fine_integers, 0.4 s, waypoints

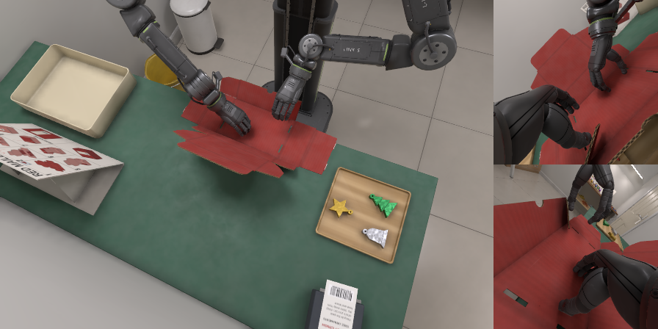R 393 -48 15, 0 -1 -100, 6 100 -1, 53, tips 13 7 105, 18 72 106, 4 72 105, -10 72 102, -23 74 92. L 324 78 72, 25 -4 -97, -95 17 -26, 45, tips 13 -11 104, 18 -68 106, 3 -68 105, -10 -68 102, -23 -70 92. Base. Camera 778 244 869, -29 -22 -93, -40 91 -9
39296,-4822,1542,994,31360,-139,5312,1279,655,10461,1757,7230,10580,358,7224,10538,-1008,7185,10166,-2301,7363,9212,32435,7844,7173,-18944,22698,-2936,4473,1343,-1053,10432,1758,-6763,10566,303,-6809,10482,-1032,-6832,10186,-2330,-6965,9196,0,0,0

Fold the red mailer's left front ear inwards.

39240,-4891,805,945,31420,-453,5827,1275,707,10433,1785,7014,10570,261,8615,10637,-1006,7199,10166,-2311,7320,9206,35351,11087,9872,-17687,21163,-5548,4495,1331,-971,10433,1754,-6766,10564,306,-6750,10508,-1015,-6820,10197,-2332,-6948,9163,-3,-7,-3
